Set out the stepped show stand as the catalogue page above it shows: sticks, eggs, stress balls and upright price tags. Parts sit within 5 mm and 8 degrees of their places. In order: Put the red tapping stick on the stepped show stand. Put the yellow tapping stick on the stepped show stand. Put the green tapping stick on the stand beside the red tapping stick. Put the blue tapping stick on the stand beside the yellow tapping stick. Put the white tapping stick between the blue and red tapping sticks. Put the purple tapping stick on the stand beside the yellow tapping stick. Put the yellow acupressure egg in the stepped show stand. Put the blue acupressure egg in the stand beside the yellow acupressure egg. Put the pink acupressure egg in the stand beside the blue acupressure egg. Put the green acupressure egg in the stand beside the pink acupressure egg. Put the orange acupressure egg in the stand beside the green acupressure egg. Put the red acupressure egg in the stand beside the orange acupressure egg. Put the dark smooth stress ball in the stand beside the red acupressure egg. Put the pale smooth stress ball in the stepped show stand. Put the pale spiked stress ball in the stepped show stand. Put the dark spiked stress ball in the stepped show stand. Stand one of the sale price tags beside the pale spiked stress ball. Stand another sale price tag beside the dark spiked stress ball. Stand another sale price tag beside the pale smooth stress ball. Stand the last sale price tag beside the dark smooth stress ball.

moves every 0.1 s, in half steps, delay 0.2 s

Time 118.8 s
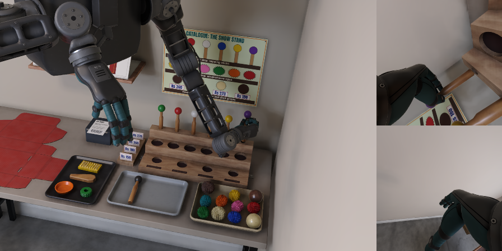C532 R467628446499600500568501427096t515488623i521606624m504606625r487607622e366596431 L579739642504497600400497504009t514463625i521439626m503440627r490460566e508669631

hold
L500506504
L500510506
L498514504
L499512502
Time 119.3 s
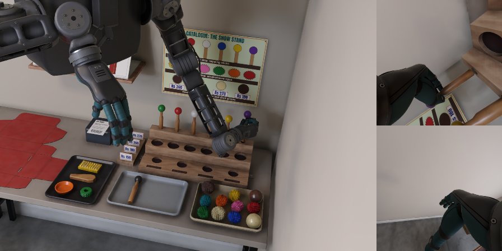C532 R467628446499600501568501427096t515488623i521606624m504606625r487607622e366596431 L579739642504497600400497504009t514463625i521439626m503440627r490460566e508669631

L500508500
hold
hold
hold
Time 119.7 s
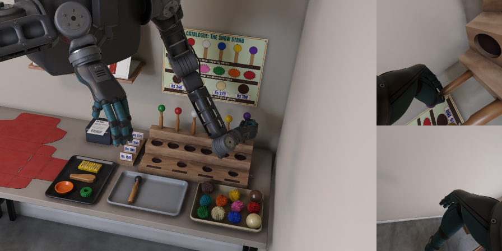C532 R467628446499600500568501427096t515488623i521606624m504606625r487607622e366596431 L578742643504497600400497504009t514463625i521439626m503440627r490460566e508670629

hold
L498506499
L499514497
L499522497
L501524498
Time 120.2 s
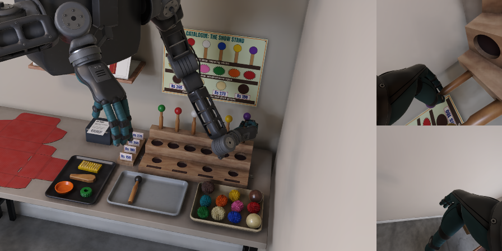C532 R467628446499600501568501427096t515488623i521606624m504606625r487607622e366596431 L578742643504497600400497504009t514463625i521439626m503440627r490460566e508670629

L500522500
L499520497
hold
L500504500
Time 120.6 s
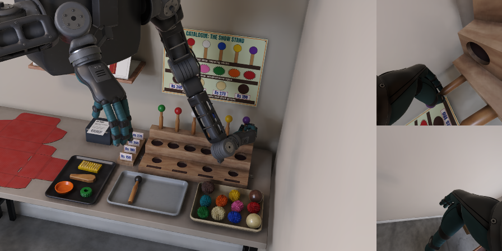C532 R467628446499600500568501427096t515488623i521606624m504606625r487607622e366596431 L578747642504497600400497504009t514463625i521439626m503440627r490460566e508672624

hold
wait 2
Lt500499500i500501500m500501500
Lt499500500i500501500m500501500
Lt500502500i500498500m500498500
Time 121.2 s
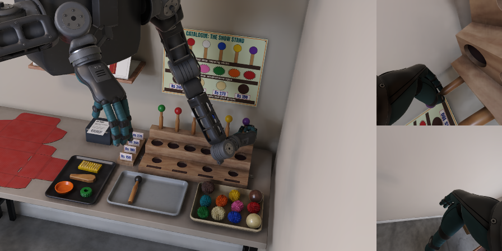C532 R467628446499600500568501427096t515488623i521606624m504606625r487607622e366596431 L578748642504497600400497504009t514463625i521439626m503440627r490460566e509673622

Lt500504500i499495500m499495500
Lt500511499i500490499m500490499
Lt500521499i501480499m501481499
Lt501522499i502482499m503481498
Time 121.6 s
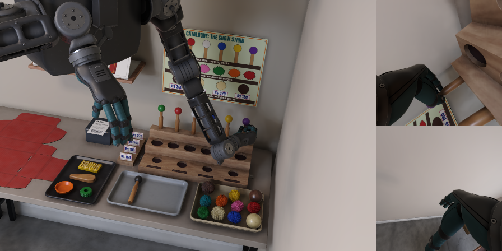C532 R467628446499600501568501427096t515488623i521606624m504606625r487607622e366596431 L578748642504497600400497504016t514467625i520435626m502437627r490460566e509672622

Lt501515500i502489500m503487499
Li502497500
hold
hold
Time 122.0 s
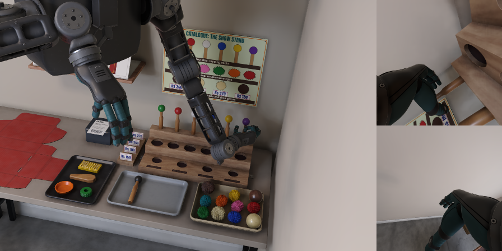C532 R467628446499600501568501427096t515488623i521606624m504606625r487607622e366596431 L578748642504497600400497504058t515490625i522416625m505417625r490460566e509672622

Lt500499500
hold
hold
L500500494
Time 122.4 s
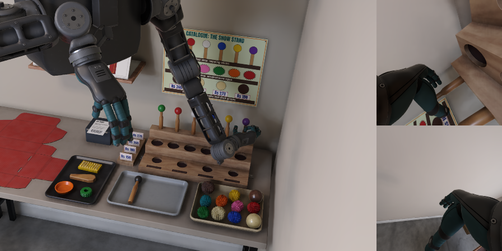C532 R467628446499600501568501427096t515488623i521606624m504606625r487607622e366596431 L578748642504497600400497504059t515491625i523417625m506416625r490460566e509672622

L500500485
L499502462
L496502438e507510473
L492500421
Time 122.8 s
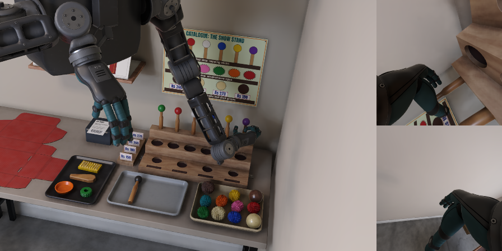C532 R467628446499600501568501427096t515488623i521606624m504606625r487607622e366596431 L578748641504497600400497504059t515490625i523417625m506416625r490460566e509673621

L491494418
L488494430
L491496449
L494498474
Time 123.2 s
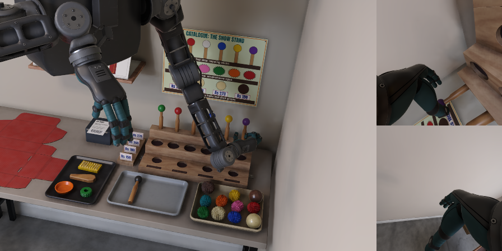C532 R467628446499600500568501427096t515488623i521606624m504606625r487607622e367596431 L577748625504497600400497504059t515490625i523417625m506416625r490460566e509676614

hold
hold
L502500501
hold
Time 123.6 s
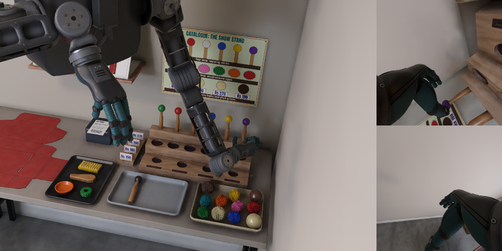C532 R467628446499600500568501427096t515488623i521606624m504606625r487607622e367596431 L575747620504497600400497504059t515490625i523417625m506416625r490460566e509676612

hold
hold
L506504496496504500500
L520512484481512499500e509494515
L538524466464522498500e519484527
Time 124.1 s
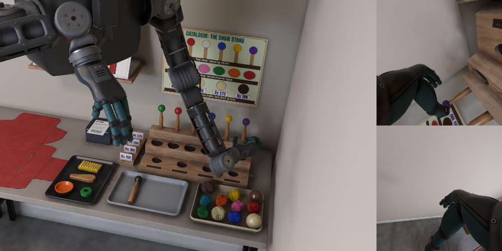C532 R467628446499600501568501427096t515488623i521606624m504606625r487607622e367596431 L576747620504497600400497504059t515490625i523417625m506416625r490460566e509676612

L548536442446532499500e529478538
L541548418429538503500e534470549
L517558399417540511500e535462556
L481560390415538521500e537456557
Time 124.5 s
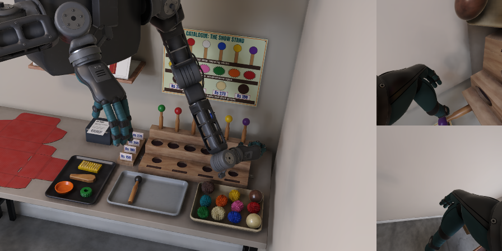C532 R467628446499600501568501427096t515488623i521606624m504606625r487607622e366596431 L584754611521525595402502521059t515490625i523417625m506416625r490460566e514672619

L446556390418532530500e538454555
L419546403425524538500e534454549
L411532428440514540500e528460542
L421520451456508533500e520468530
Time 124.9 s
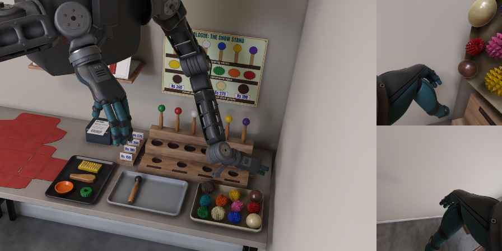C532 R467628446499600501568501427096t515488623i521606624m504606625r487607622e366596431 L580768589531574559409505542059t515490625i523417625m506416625r490460566e521664629

L449510472474504521500e512480518
hold
hold
L502500501
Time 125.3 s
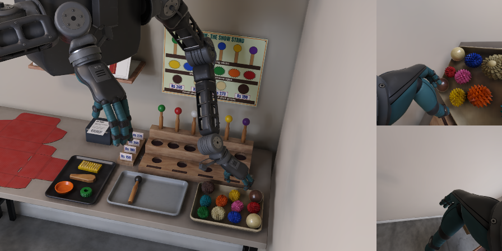C532 R467628446499600501568501427096t515488623i521606624m504606625r487607622e366596431 L566772579518592536411500546059t515490625i523417625m506416625r490460566e524660633

hold
L500500500
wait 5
L500510500
L500524500
L500542500
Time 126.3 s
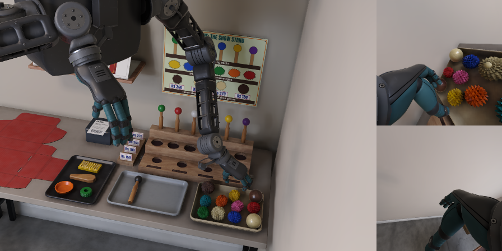C532 R467628446499600501568501427096t515488623i521606624m504606625r487607622e366596431 L566773579517592535411499546059t515490625i523417625m506416625r490460566e523660633

L498554499
L501552498
L499544497
L500532500
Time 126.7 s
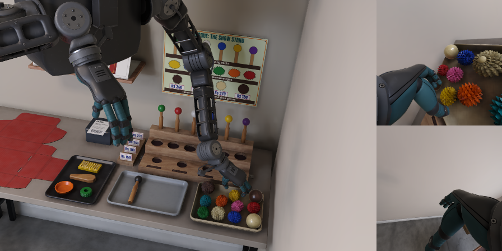C532 R467628446499600500568501427096t515488623i521606624m504606625r487607622e367596431 L565782579517592535411499546059t515490625i523417625m506416625r490460566e520665627

L500526500
hold
hold
L500500500
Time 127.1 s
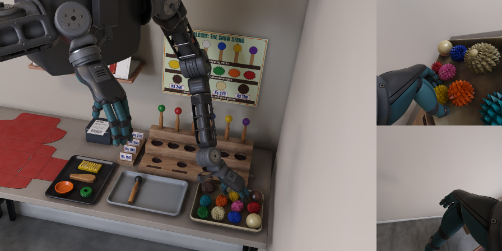C532 R467628446499600500568501427096t515488623i521606624m504606625r487607622e367596431 L565787579517592535411499546059t515490625i523417625m506416625r490460566e519668624

hold
hold
Lt501489500i498504500m498504500
hold
Lt501491500i498504500
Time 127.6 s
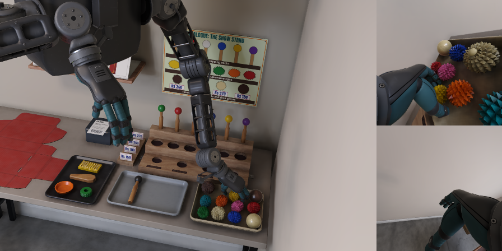C532 R467628446499600500568501427096t515488623i521606624m504606625r487607622e366596431 L565788579517592535411499546059t515490625i523417625m506416625r490460566e518668623

Lt501496499i499504500m500504500
Li500504500
Lt500499500i500504500m500504500
Lt500498500i500504500m500504500
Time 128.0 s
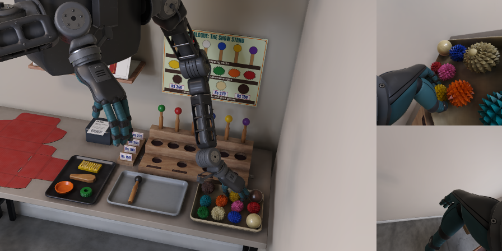C532 R467628446499600501568501427096t515488623i521606624m504606625r487607622e366596431 L565788579517592535411499546043t517479625i521421625m504421625r490460566e518668623

Lt500495500i500504500
Lt500494499i500504500m500504500
Lt500493499i500504500
Lt499493499i500505499m500504499
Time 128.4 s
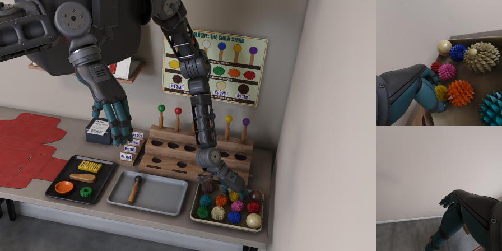C532 R467628446499600501568501427096t515488623i521606624m504606625r487607622e366596431 L565788579517592535411499546040t517479625i521425626m504424626r490460566e518668623

Lt499492499m500505499
hold
L500492500
L500480500
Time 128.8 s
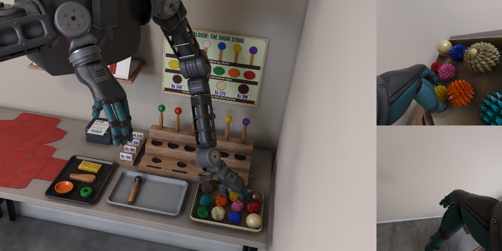C532 R467628446499600501568501427096t515488623i521606624m504606625r487607622e366596431 L565788579517592535411499546039t516480625i522426625m504425626r490460566e518668623

L498456504
L492430509500498500500
L473422523500492500500
L446434545500484500500
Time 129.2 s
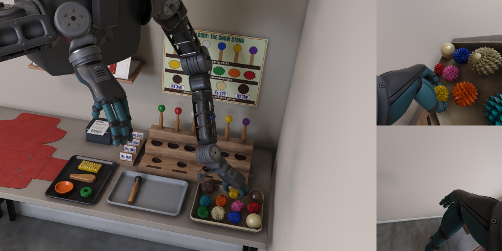C532 R467628446499600501568501427096t515488623i521606624m504606625r487607622e366596431 L565779579517592535411500545039t516480625i522426625m504426626r490460566e521664630

L421458562500478500500
L411476573500476500500
L408488574500474500500
L408490574502474501500e474480537
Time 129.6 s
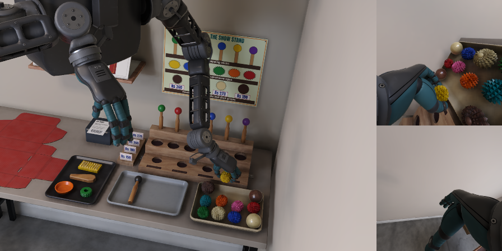C532 R467628446499600501568501427096t515488623i521606624m504606625r487607622e366596431 L551769590513592537406500533039t516480625i522426625m504426626r490460566e519656641

L408490574502474501500
L410490575500474500500
L410492575500474500500
L408490574500474500500
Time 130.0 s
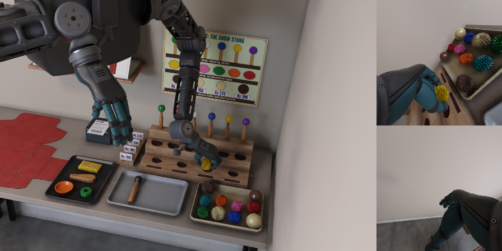C532 R467628446499600501568501427096t515488623i521606624m504606625r487607622e366596431 L533767605506592538401500516039t516480625i522426625m504426626r490460566e513652649

L410490575502474501500
L408490574502474501500
L410490575500476500500
L410490575500476500500
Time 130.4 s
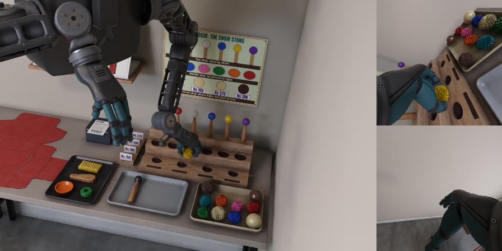C532 R467628446499600501568501427096t515488623i521606624m504606625r487607622e366596431 L514765620499592539400500498039t516480625i522426625m504426626r490460566e505648655

L410490575500474500500e465482520
L409490572500474500500e466482518
L417498573500476500500
L431514575502480501500
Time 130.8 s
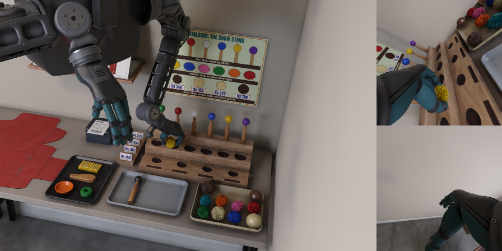C532 R467628446499600501568501427096t515488623i521606624m504606625r487607622e366596431 L495762635493592538402500480039t516480625i522426625m504426626r490460566e498644659

L455526561502486501500
L480528542
L495522522500498500500
hold
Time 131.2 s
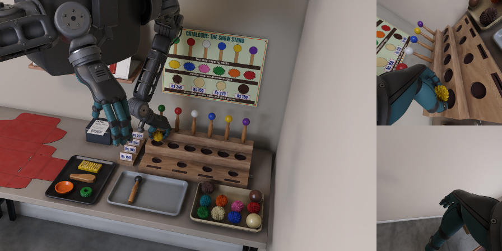C532 R467628446499600501568501427096t515488623i521606624m504606625r487607622e366596431 L485765647489592537404500471039t516480625i522426625m504426626r490460566e492644660

hold
Lt499496499i499503500
Lt499495498
Lt499494498
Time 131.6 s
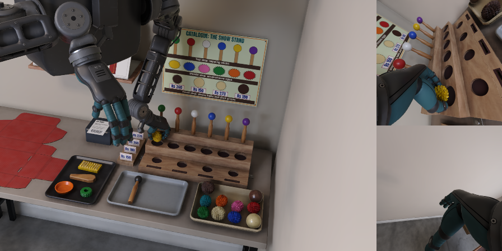C532 R467628446499600501568501427096t515488623i521606624m504606625r487607622e367596431 L485767649489592537404500470039t516480625i521426625m504426626r490460566e491645660

Lt499491498i499503500
Lt499490499i499504500
Lt499492499i499505499
L500502500t499499500i501502499
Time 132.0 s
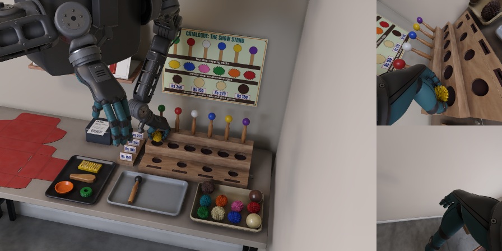C532 R467628446499600500568501427096t515488623i521606624m504606625r487607622e367596431 L485767649489592537404500470039t515480624i520426626m503426626r490460566e491645660

L501508498i501501500m500502500
L502518496
L502522496t500497500
L503520497
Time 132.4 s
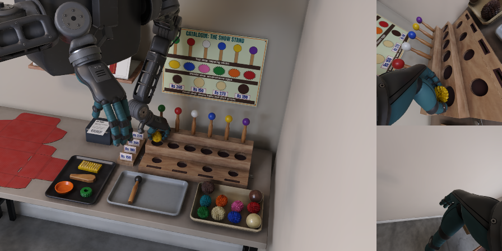C532 R467628446499600501568501427096t515488623i521606624m504606625r487607622e367596431 L485769648489592537405500470041t514482624i521426626m503426626r490460566e490646659

L503510499t501497500
hold
L498504499
hold
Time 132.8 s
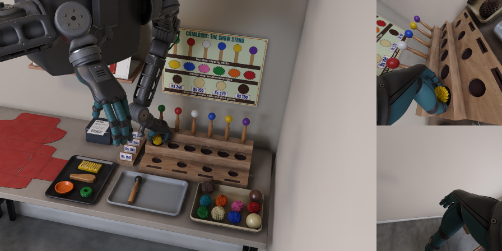C532 R467628446499600501568501427096t515488623i521606624m504606625r487607622e367596431 L485771648489592538404501470040t515482625i521427626m503426626r490460566e490648658

hold
Lt499503500i500498500m500499500
hold
Lt500503500
Lt500503500i500498500m500499500
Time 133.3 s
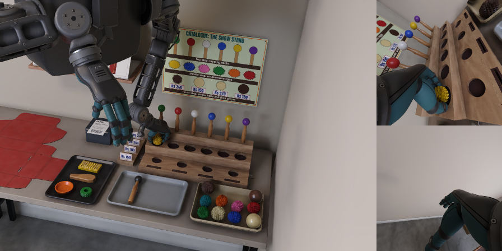C532 R467628446499600501568501427096t515488623i521606624m504606625r487607622e366596431 L485771648489592538404501470042t514483625i521427626m503426626r490460566e489648658

Lt500503500
Lt499503500m500498500
Li501498500
hold
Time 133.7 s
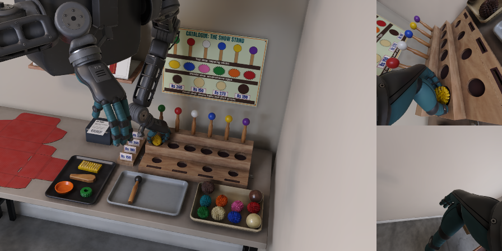C532 R467628446499600501568501427096t515488623i521606624m504606625r487607622e366596431 L485771648489592538404501470047t514487625i520426625m503424626r490460566e489648658

Lm500498500
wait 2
L498502499i501497500m500498500
L494504498499498502500
hold
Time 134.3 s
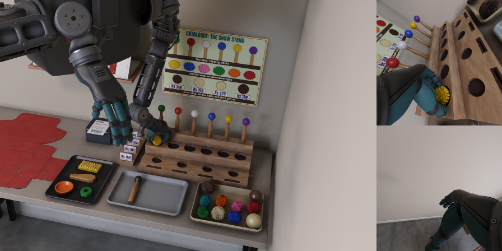C532 R467628446499600501568501427096t515488623i521606624m504606625r487607622e366596431 L485771648489592538404501470050t513488625i521426625m503422626r490460566e489648658

L496504498499500502500i500497500
hold
hold
L500502500i501499500
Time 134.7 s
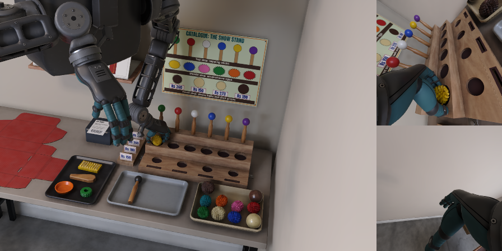C532 R467628446499600501568501427096t515488623i521606624m504606625r487607622e366596431 L485772648489592537405500470052t513488625i521423624m503420626r490460566e489648658

Lt501495500i501501500m501503499
hold
Lt501495500
Lt501495500m500502500
Lt501495500
Lt501496500m500502500
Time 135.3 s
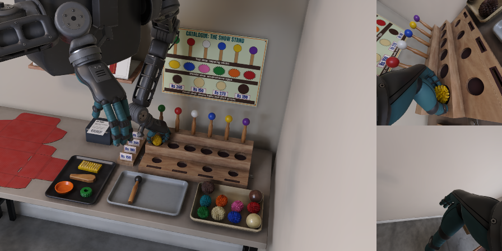C532 R467628446499600501568501427096t515488623i521606624m504606625r487607622e367596431 L485772648489592537405500470046t514484625i521423624m504423625r490460566e489648658

Lt501496500m500502500
hold
Lt500496500
Lm500502500
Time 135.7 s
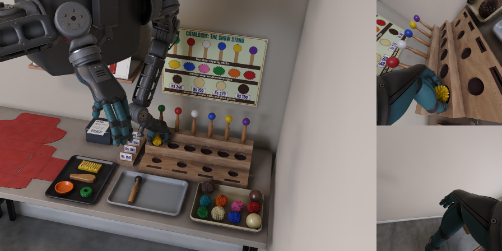C532 R467628446499600501568501427096t515488623i521606624m504606625r487607622e366596431 L485772648489592537405500470042t515480625i521423624m504424626r490460566e489648658

hold
Lt500498499m500503499
hold
Lt500499500m500502500
L502500501t500497500m500501500
L503498503
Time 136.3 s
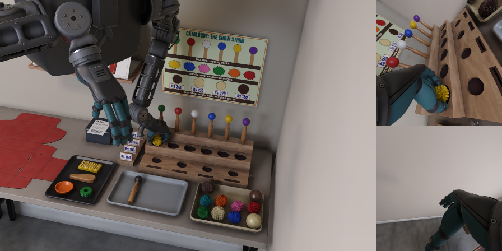C532 R467628446499600501568501427096t515488623i521606624m504606625r487607622e366596431 L485772648488592537405500470041t515480625i521423624m504425625r490460566e489648658

L503500503
L503504503
hold
L500504500
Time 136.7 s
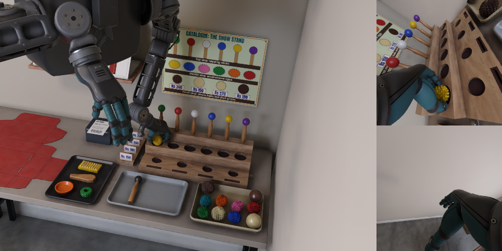C532 R467628446499600501568501427096t515488623i521606624m504606625r487607622e366596431 L485772648488592537405500470041t515480625i521423624m504425626r490460566e490647658

hold
hold
Lt499503500i500498500m500498500
hold
Lt500503500
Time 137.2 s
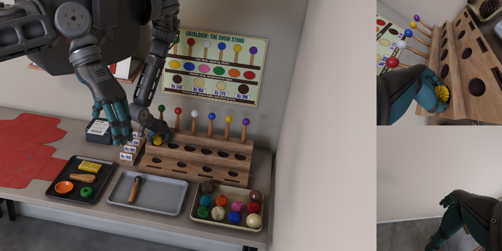C532 R467628446499600501568501427096t515488623i521606624m504606625r487607622e366596431 L485772648489592537405500470042t515481625i521424624m504425626r490460566e489648658

Lt500504500i500498500m500498500
hold
Lt499503500m500498500
Lt499503500
